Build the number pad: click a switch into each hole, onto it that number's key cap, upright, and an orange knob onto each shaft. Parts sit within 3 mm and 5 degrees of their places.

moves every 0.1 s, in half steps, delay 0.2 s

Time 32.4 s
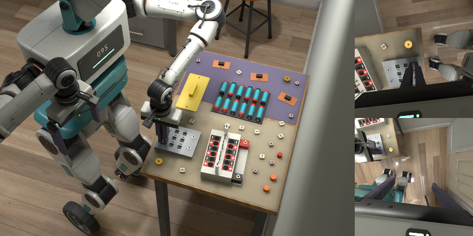C554 R422778439500600500442500419128e365736397 L478841477500600500405500533008e519749535

hold
L500480500
L505460504
L522460524500498500500
L541474548500494500500
L555484567500494500500e523484584
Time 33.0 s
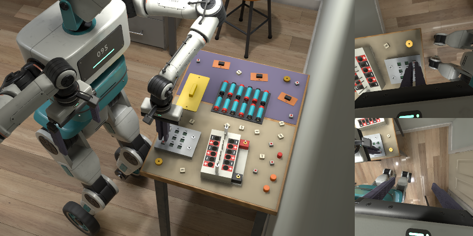C554 R422778439500600500442500419128e365736397 L480835479500600500405500532008e520745539

L559490581503494501500e521488597
L556492585503492501500e518494606
L553496587500492500500e510500609
L549498589502492499500
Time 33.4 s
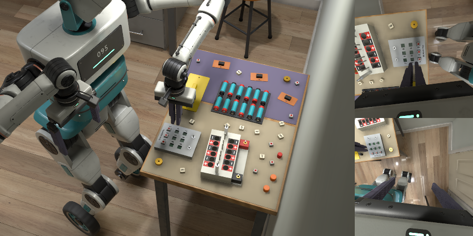C554 R422778439500600500442500419128e365736397 L493832496500600500404500527008e525743561

L544498592502492499500
L541500595502494499500
L537500597502494499500
L533502597502492499500
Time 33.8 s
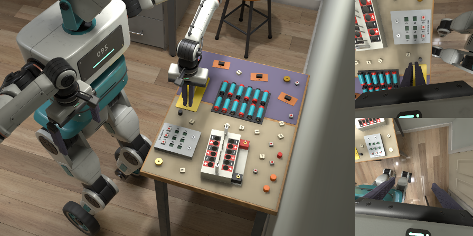C554 R422778439500600500442500419128e365736397 L503831516500600499402500521008e523746586

L528502597502492499500
L523504600503492501500
L517506602503492501500
L513506602502492499500
